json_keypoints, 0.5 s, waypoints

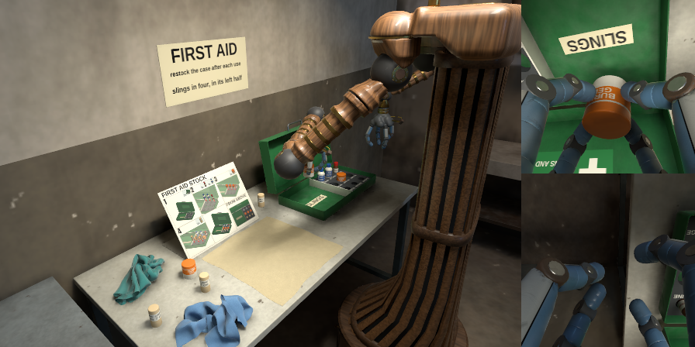R 348 -551 988, 0 0 -100, 79 62 0, 52, tips 0 -19 179, 52 0 179, 0 52 179, -17 0 179. L 507 10 1003, 19 -13 -97, -44 87 -20, 48, tips 0 33 178, 32 0 177, 0 -34 178, -34 0 178. Base. Camera -279 1429 1678, 56 -73 -40, -81 -59 -5
{"right": {"points": [347.9, -550.7, 1108.5, 319.4, -573.0, 988.5, 375.8, -528.5, 988.4], "thumb": [0.0, -19.4, 179.1], "index": [52.5, 0.2, 179.0], "middle": [0.2, 52.1, 178.5], "ring": [-17.3, -0.1, 178.9]}, "left": {"points": [485.1, 25.2, 1119.6, 492.4, 39.4, 995.9, 522.4, -20.1, 1009.6], "thumb": [0.0, 33.2, 178.1], "index": [32.4, -0.1, 177.5], "middle": [-0.2, -34.4, 177.8], "ring": [-33.6, 0.3, 177.9]}, "base": [0.0, 0.0, 0.000]}

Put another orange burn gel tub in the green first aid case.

{"right": {"points": [348.1, -550.6, 1108.5, 319.3, -573.1, 988.5, 376.2, -528.1, 988.4], "thumb": [0.0, -19.3, 179.0], "index": [52.3, 0.3, 179.0], "middle": [0.3, 52.0, 178.6], "ring": [-16.8, -0.2, 178.9]}, "left": {"points": [428.2, -150.8, 1099.0, 434.7, -145.5, 976.4, 461.3, -190.2, 987.4], "thumb": [0.0, 19.4, 171.3], "index": [17.0, 0.8, 170.8], "middle": [-2.8, -16.3, 169.8], "ring": [-14.6, -0.9, 169.0]}, "base": [0.0, -0.1, 0.000]}
